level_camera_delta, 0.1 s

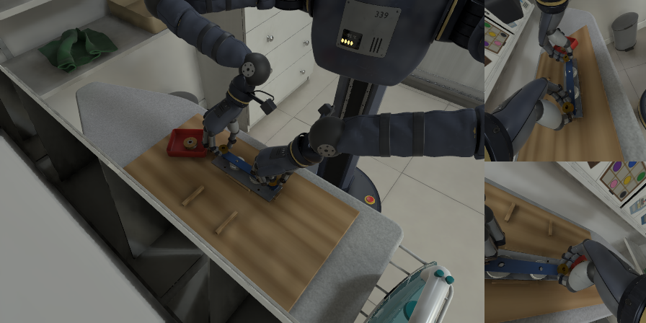R -80 600 535, 0 100 0, -90 0 -44, 18, tips 14 31 123, 24 64 125, 6 64 125, -10 43 55, -22 42 51. L 44 600 426, 0 100 -1, 94 -1 -34, 18, tips 15 -31 124, 24 -64 125, 5 -63 125, -10 -43 56, -22 -42 50. Base. Camera 1536, -4 78 63, 100 5 0

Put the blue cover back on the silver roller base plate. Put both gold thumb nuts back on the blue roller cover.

R499501500500535500485t502511497i499494498m500495499r500500500l500500500 L500501499501535500485t499488497i499506498m500506498r500500500l500500500 B500500500
